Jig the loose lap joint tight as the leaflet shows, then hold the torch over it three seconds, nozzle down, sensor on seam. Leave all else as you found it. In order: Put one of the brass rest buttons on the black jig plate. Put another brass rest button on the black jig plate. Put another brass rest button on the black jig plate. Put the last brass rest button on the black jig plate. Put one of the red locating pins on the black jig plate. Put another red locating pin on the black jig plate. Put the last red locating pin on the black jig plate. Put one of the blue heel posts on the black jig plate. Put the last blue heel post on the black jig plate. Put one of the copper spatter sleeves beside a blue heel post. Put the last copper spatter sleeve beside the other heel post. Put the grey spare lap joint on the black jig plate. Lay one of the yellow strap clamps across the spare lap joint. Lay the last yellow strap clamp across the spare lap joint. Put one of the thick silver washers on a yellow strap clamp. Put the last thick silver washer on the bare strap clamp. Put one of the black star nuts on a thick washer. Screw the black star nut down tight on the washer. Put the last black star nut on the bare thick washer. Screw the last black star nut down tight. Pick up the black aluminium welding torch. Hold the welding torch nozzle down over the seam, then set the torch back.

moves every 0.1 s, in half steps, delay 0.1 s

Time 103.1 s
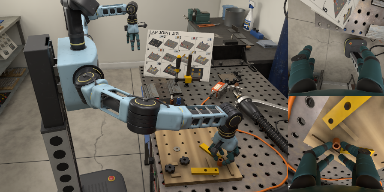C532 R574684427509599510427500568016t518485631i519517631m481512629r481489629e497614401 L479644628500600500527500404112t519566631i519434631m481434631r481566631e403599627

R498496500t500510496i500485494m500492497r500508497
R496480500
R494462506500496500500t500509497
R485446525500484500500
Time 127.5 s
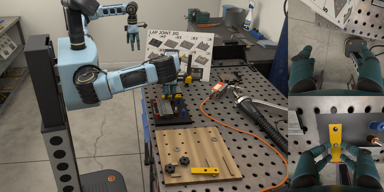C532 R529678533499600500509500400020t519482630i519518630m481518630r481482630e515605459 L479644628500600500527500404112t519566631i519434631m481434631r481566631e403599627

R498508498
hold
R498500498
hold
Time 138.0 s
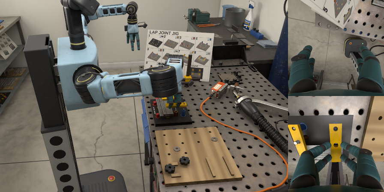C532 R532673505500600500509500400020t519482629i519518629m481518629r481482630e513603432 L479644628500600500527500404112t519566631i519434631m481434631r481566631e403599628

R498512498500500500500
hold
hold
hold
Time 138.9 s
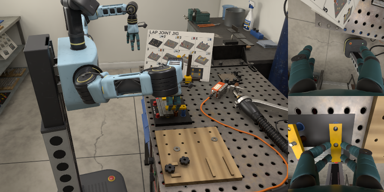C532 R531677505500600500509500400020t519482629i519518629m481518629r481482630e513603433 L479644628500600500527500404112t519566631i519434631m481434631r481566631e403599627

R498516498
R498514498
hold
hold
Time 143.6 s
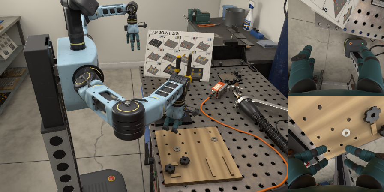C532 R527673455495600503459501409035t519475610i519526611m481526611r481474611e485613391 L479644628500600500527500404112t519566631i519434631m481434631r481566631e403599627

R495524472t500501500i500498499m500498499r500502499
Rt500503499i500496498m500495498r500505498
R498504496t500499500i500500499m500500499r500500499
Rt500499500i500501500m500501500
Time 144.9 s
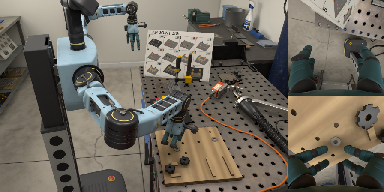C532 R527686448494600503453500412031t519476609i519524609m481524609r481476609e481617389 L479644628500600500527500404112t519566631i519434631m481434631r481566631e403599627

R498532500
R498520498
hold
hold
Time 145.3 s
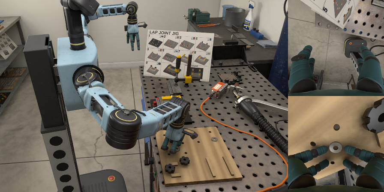C532 R527693448494600503453500412031t519476609i519524609m481524609r481476609e482617390 L479644628500600500527500404112t519566631i519434631m481434631r481566631e403599627

hold
Rt500512501i500489501m500488500r500512500
Ri500488501
Rt500506501i500494501m500494500r500506500
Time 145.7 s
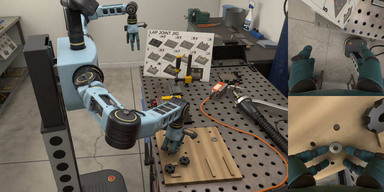C532 R527693448495600503453500412027t519479609i519522609m481521609r481479609e482618390 L479644628500600500527500404112t519566631i519434631m481434631r481566631e404599627

Rt500499499i500499498m500499498r500500498
Rt500500498i500497497m500500498r500500498
hold
R498494500i500498499
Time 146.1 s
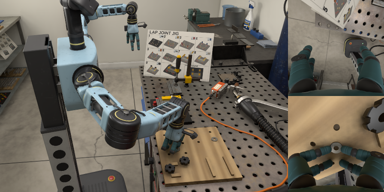C532 R527693448495600503453500412017t519484608i519517608m481515608r481485608e482618390 L479644628500600500527500404112t519566631i519434631m481434631r481566631e404599627

R498476500
R499456512500498500500t500502500i500497500m500498500r500502500
R499436532500492500500t500502499i500497499m500497499r500503499
R499434564500486500500t500503499i500496499m500496499r500503499
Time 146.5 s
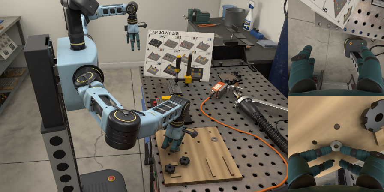C532 R527690448495600503453500412014t519485608i519515607m481514607r481486607e482617389 L480644628500600500527500404112t519566631i519434631m481434631r481566631e404599627

R500442594500480500500t500499502i500501502m500501502r500499502
R503458618500476500500t500500501i500499501m500499501r500501501e587456572
R502472630500474500500t500502501i500499502m500500502r500501502
R501482610500478500500t500501500i500499500m500499500r500501500
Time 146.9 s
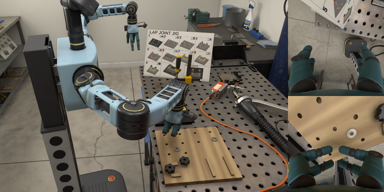C532 R527680462495600502463500407011t519486608i519513608m481512608r481487608e492612396 L479644628500600500527500404112t519566631i519434631m481434631r481566631e404599627

R499490568502486500500t500502501i500499501m500500501r500500501
R497496528t500501500i500499500m500498500r500501500
Ri500499501m500500501r500500501
Rt500501500
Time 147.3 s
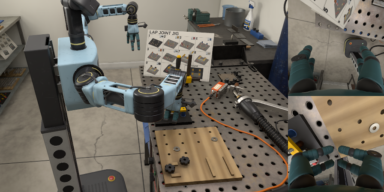C532 R528678477494600501472500404008t519488609i519512608m481511609r481488608e501608407 L479644628500600500527500404112t519566631i519434631m481434631r481566631e403599627

hold
hold
R499490488t500490500i500510500m500510500r500490500
R497482474500504500500t500487500i500513500m500513500r500488500
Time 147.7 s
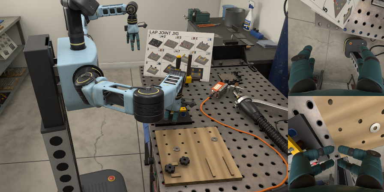C532 R527678477494600502472500404006t519489609i519511609m481511609r481488609e501608406 L479644628500600500527500404112t519566631i519434631m481434631r481566631e403599627

R496482452500508500500
R495492430500514500500
R496504410500518500500
R497512398500522500500r500499500
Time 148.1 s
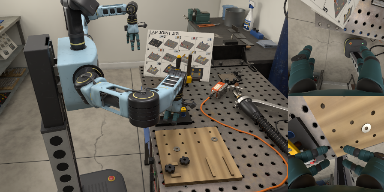C532 R527675470495600502468501405031t519476609i519523609m481523609r481477609e496609401 L479644628500600500527500404112t519566631i519434631m481434631r481566631e403599627

R497518400498522502500
R496522410498520502500
R495528434498514500500
R496530456498510500500
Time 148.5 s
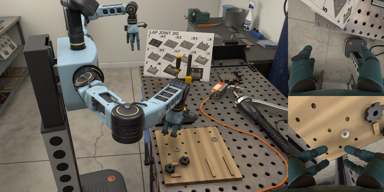C532 R527678454495600503457501410032t519476609i519524609m481524609r481476609e484615391 L479644628500600500527500404112t519566631i519434631m481434631r481566631e403599627

R497524478
hold
hold
hold
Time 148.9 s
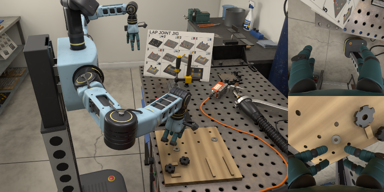C532 R527682448495600503453500412032t519476609i519524609m481524609r481476609e481617389 L479644628500600500527500404112t519566631i519434631m481434631r481566631e403599627

hold
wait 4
R498518500
R498536500
R496550500
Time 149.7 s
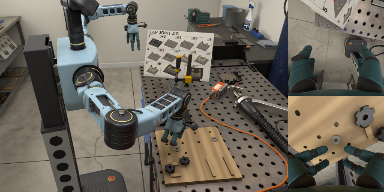C532 R527683448495600503453500412032t519476609i519524609m481524609r481476609e481617389 L479644628500600500527500404112t519566631i519434631m481434631r481566631e403599627

R498550500
R498542498
R498530498
R498518498
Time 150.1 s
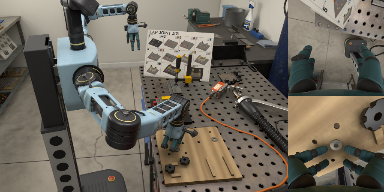C532 R527691448494600503453500412032t519476609i519524609m481524609r481476609e482618390 L479644628500600500527500404112t519566631i519434631m481434631r481566631e403599627

hold
hold
Rt500500501
hold
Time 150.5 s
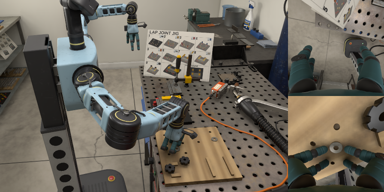C532 R527693448495600502453500412032t519476608i519524608m481524609r481476609e482618390 L479644628500600500527500404112t519566631i519434631m481434631r481566631e404599627

Ri500500501
Rt500512501i500488501m500488500r500512500
hold
Rt500508501i500492501m500492500r500508500
Rt500498499i500499499m500499498r500501498
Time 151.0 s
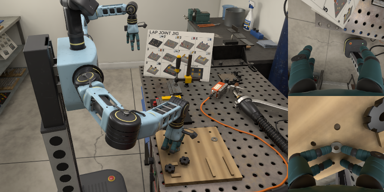C532 R527693448496600502453500412016t519485609i519517609m481515610r481486609e482618390 L479644628500600500527500404112t519566631i519434631m481434631r481566631e404599627

Rt500499498i500497497m500500498r500500498
Rt500500498i500498497m500500498r500500498
Ri500499499
hold
hold
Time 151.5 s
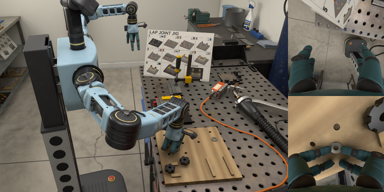C532 R527693448495600502453500412017t519483607i519517607m481514607r481486607e482618390 L479644628500600500527500404112t519566631i519434631m481434631r481566631e404599627

R498500500
R498496500t500502501i500497500m500499500r500501500
R498492500
R498486500t500502500
R498474500t500502499i500496499m500498499r500502499
R498460504500498500500t500503499i500496498m500497499r500503499
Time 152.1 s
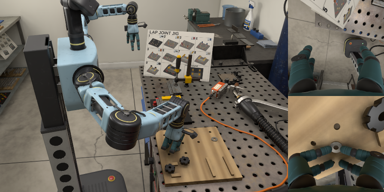C532 R527692448495600503453500412015t519485608i519516608m481513607r481487607e482618390 L479644628500600500527500404112t519566631i519434631m481434631r481566631e404599627

R499446524500494500500i500495498m500497499r500503499
R500440550500488500500t500504498i500494497m500497499r500503499e533474522
R500446584500482500500t500505498i500493497m500497499e558462539
R501458610500478500500r500502499e579456562
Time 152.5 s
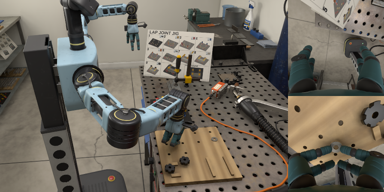C532 R527684452495600503456500410015t519485609i519516608m481510606r481490606e484616391 L479644628500600500527500404112t519566631i519434631m481434631r481566631e403599627

R500470626500476500500e590458582
R500480634500474500500e590462594
R500484636502472500500e585466608
R500486638502470500500i500492495
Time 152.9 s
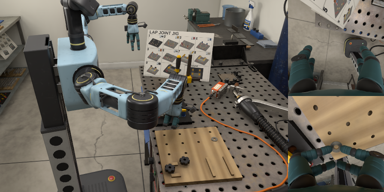C532 R527678472495600501468499405014t519485609i519516609m481508606r481492605e498609403 L479644628500600500527500404112t519566631i519434631m481434631r481566631e404599627

R502486638502470500500
R502486638504470500500
R502486638504470500500
R502486636504472498500
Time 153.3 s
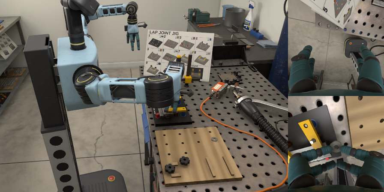C532 R528676495494600499486499401014t519485609i519516609m481508606r481492605e510605423 L479644628500600500527500404112t519566631i519434631m481434631r481566631e403599627

R500486636502472498500
R500488632502474498500
R501494618502480500500
R500502598504484500500
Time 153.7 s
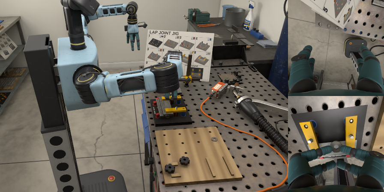C532 R528673519494600499502499400014t519485609i519516609m481508606r481492605e515605446 L479644628500600500527500404112t519566631i519434631m481434631r481566631e403599627

R501516564504490498500
R500526534
R499522512502498498500e499508520
R500512502e500504510
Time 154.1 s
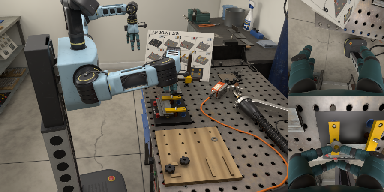C532 R528675532494600499510499400014t519485609i519516609m481508606r481492605e515608459 L479644628500600500527500404112t519566631i519434631m481434631r481566631e403599627

R500504500e498496504
Re500502502
hold
hold
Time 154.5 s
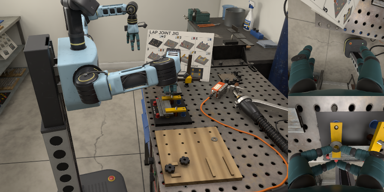C532 R528677533494600499510500400014t519485609i519516609m481508606r481492605e515608460 L479644628500600500527500404112t519566631i519434631m481434631r481566631e403599627

hold
R498502496502500498500
R498508496502500496500
R498512496
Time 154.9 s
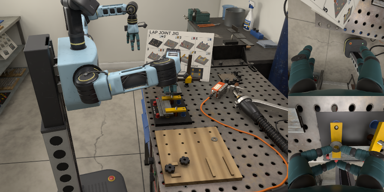C532 R528677533495600500510500400014t519485609i519516609m481508606r481492605e515608459 L479644628500600500527500404112t519566631i519434631m481434631r481566631e403599627

R500514496
R500516496
R498516498
R498516498
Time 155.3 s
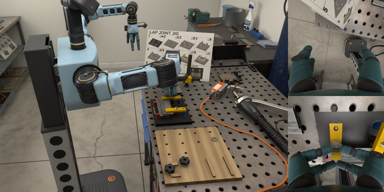C532 R529680533496600500510501400014t519485609i519516609m481508606r481492605e515609459 L479644628500600500527500404112t519566631i519434631m481434631r481566631e403599627

R498512498
R498508496t500504498i500491494
hold
hold
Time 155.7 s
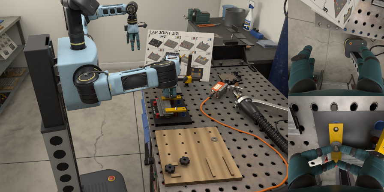C532 R528682533496600500510500400014t519485609i519516609m481508606r481492605e516610459 L479644628500600500527500404112t519566631i519434631m481434631r481566631e403599627

Rt500503498i500494496
Rt500501499i500498499
Rt500499500i500501500m500501500r500499500
Rt500497500i500504500m500503500r500497500
Rt500494500i500506500m500506500r500494500
Rt500490500i500509500m500512502r500488502
Rt500494500i500505500m500511503r500489503
